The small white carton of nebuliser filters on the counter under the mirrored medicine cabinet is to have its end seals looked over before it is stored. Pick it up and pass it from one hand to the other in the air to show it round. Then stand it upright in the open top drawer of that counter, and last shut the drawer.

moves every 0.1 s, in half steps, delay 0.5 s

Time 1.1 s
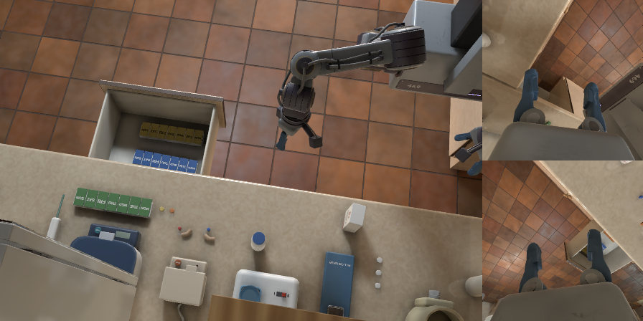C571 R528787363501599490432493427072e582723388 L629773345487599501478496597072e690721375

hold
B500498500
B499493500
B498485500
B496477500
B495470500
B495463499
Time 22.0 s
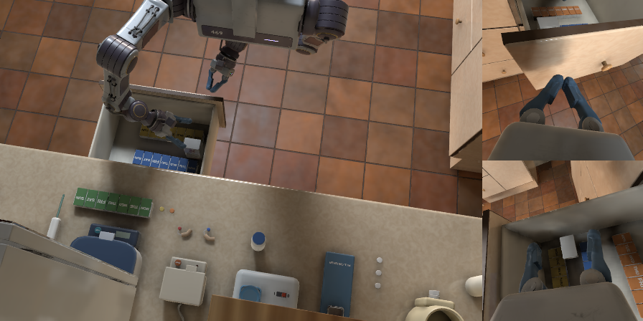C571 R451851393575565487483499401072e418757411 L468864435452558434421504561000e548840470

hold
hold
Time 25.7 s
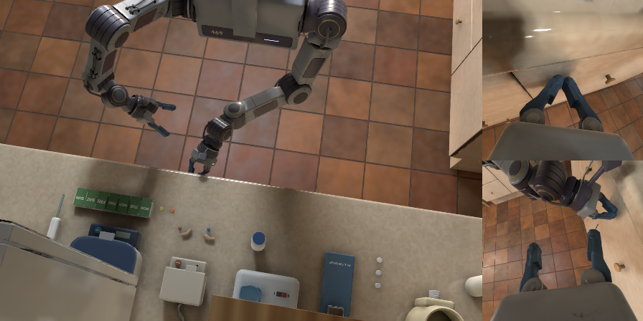C571 R442835395576564487483500401072e416747417 L455864356451551429419504559000e536838424

Le503496490
hold
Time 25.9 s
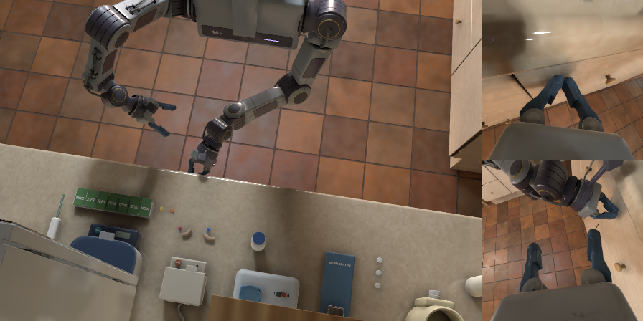C571 R442835395576564487483500401072e416747417 L455864356451551429419504559000e536838424

hold
hold
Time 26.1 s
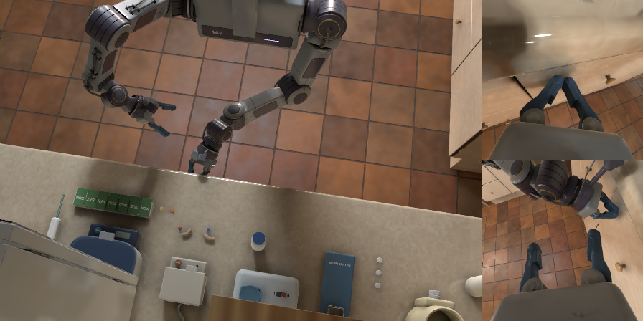C571 R442835395576564487483500401072e416747417 L455864355451550429419504559000e536838424

hold
hold
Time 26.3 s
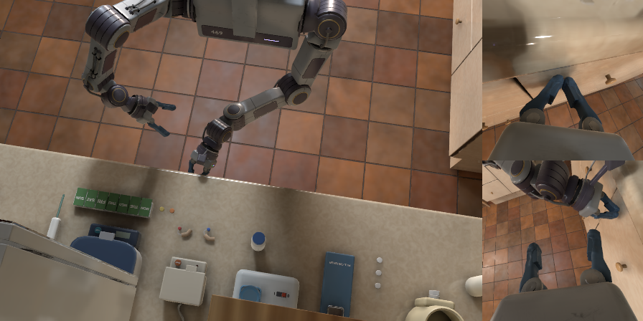C571 R442835395576564487483500401072e416747417 L455864355451550429419504559000e536838423

L499500494
L499500492
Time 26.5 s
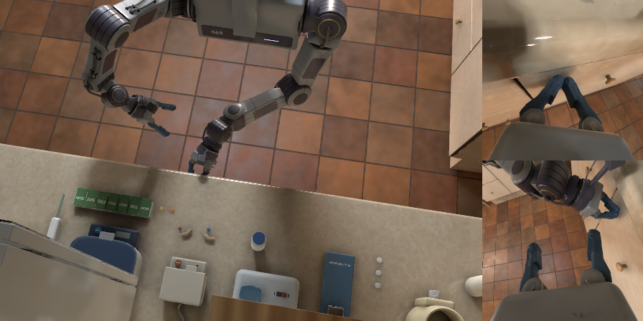C571 R442835395576564487483500401072e416747417 L455864355451550429419504559000e536837422

L499500489
L499500489
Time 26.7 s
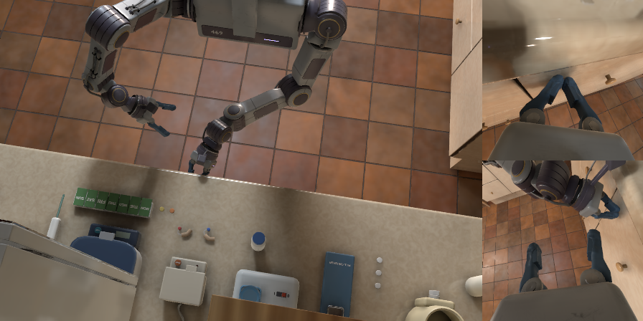C571 R442835395576564487483500401072e416747417 L455864355451550429419504559000e536837422

L499500489
L498500486
L500500497
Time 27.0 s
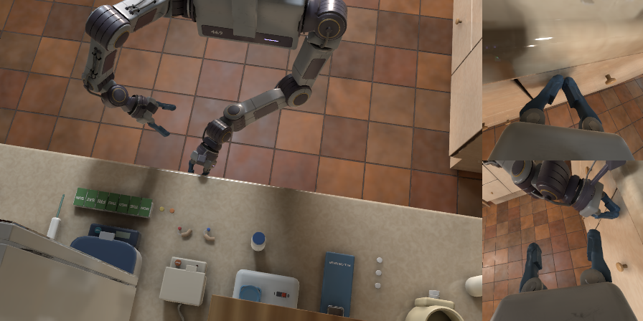C571 R442835395576564487483500401072e416747417 L455864355451550429419504559000e536837422

hold
hold
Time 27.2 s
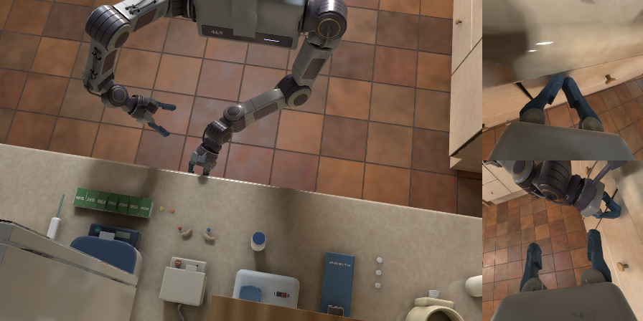C571 R442835395576564487483500401072e416747417 L455864354451551429419504559000e536837422

hold
hold
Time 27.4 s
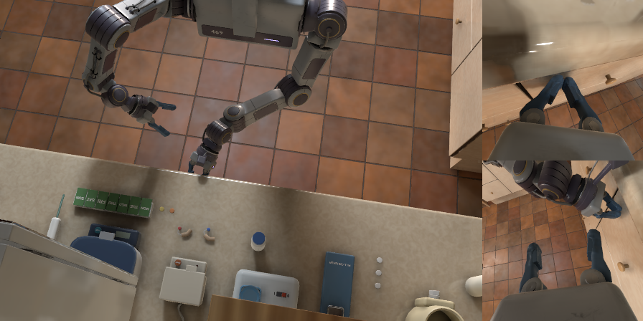C571 R442835395576564487483500401072e416747417 L455864354451551429419504559000e536837422

hold
L503496510
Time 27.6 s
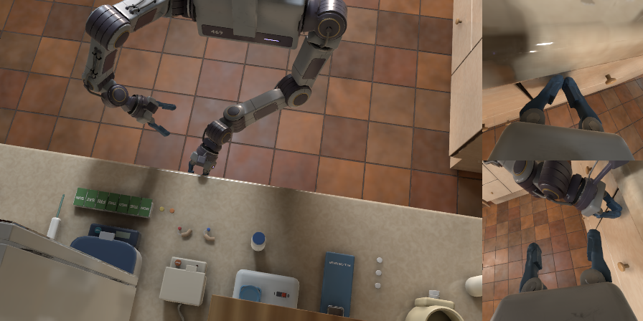C571 R442835395576564487483500401072e416747417 L455864354451551429419504559000e536837422

L505494526500500500540
L509488563500500500540
L514482597500500500540
L516478613500500500540e529522545
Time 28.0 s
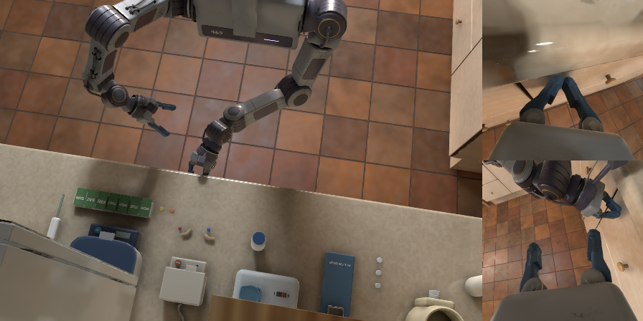C571 R442835395576564487483500401072e416747417 L455864354451550429419504559000e536837422

L516480611500500500540e521518544
L511486587500500500540
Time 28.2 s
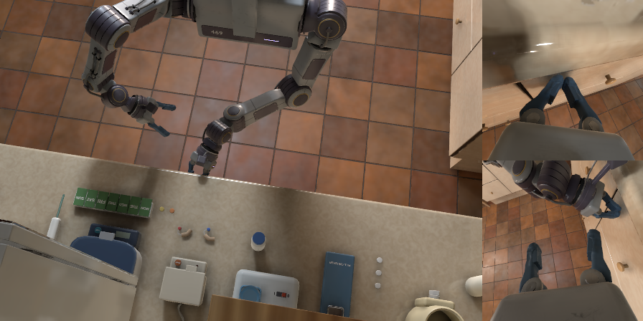C571 R442835394576564487483500401072e416747417 L455863355451550429419504558000e537838422

L506490558500500500540
L504494531
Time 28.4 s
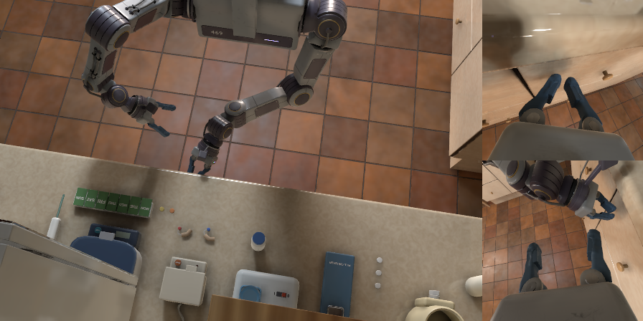C571 R442835395576564487483500401072e416747417 L456862362451550429419505559014e539839425

hold
hold
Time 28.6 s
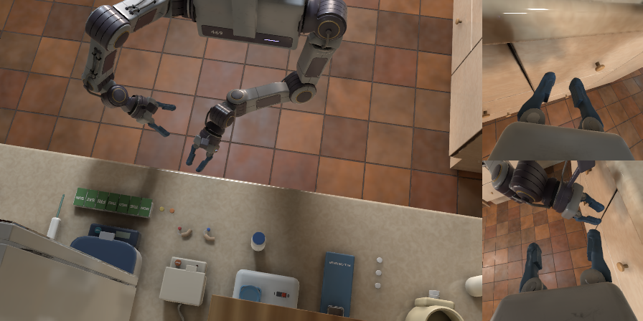C571 R442835395576564487483500401072e416747417 L458860371451550429419505559032e542841428

hold
hold
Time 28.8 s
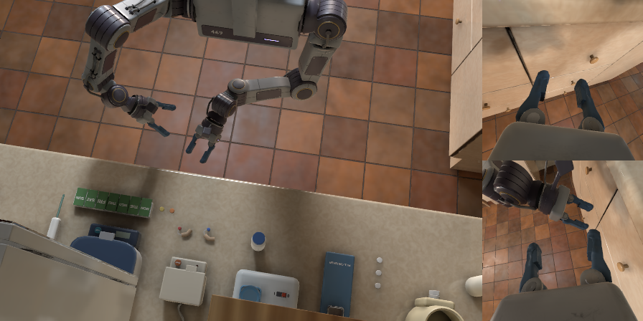C571 R442835395576564487483500401072e416747417 L459859377451550429419504559050e543842431

hold
hold
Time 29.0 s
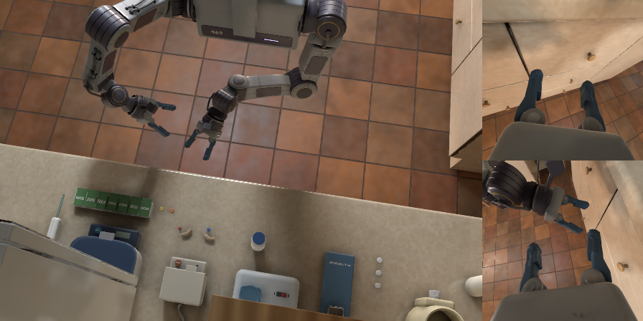C571 R442835395576564487483500401072e416747417 L459859378451550429419505559063e543842431

hold
hold
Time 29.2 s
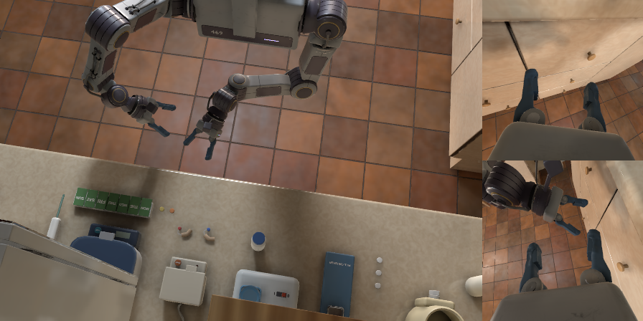C571 R442835395576564487483500401072e416747417 L459859379451550429419505559072e543842431

hold
hold
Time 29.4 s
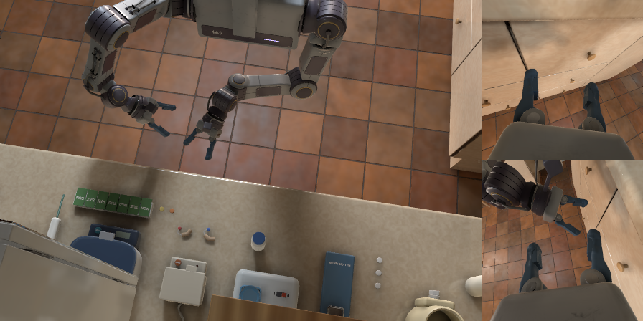C571 R442835395576564487483500401072e416747417 L459859379451550429419505559072e543842431

hold
hold
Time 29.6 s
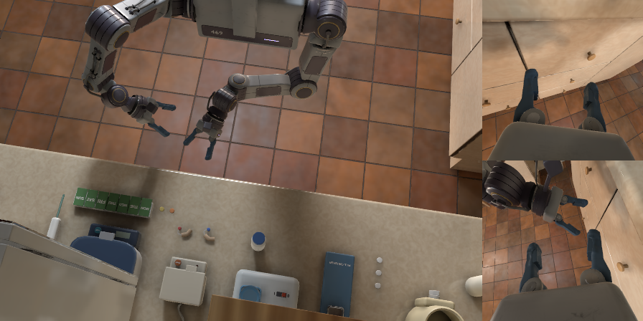C571 R442835395576564487483500401072e416747417 L459859379451550429419505559072e543842431

hold
hold
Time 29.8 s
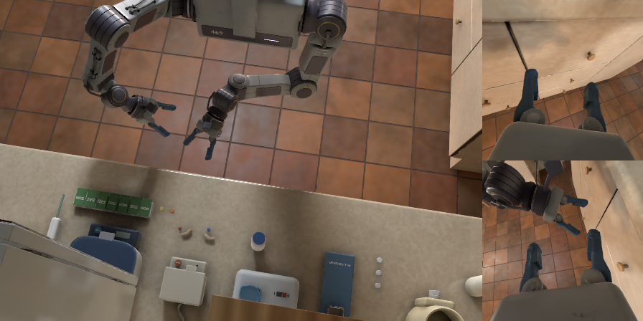C571 R442835395576564487483500401072e416747417 L459859379451550429419505559072e543842431

done
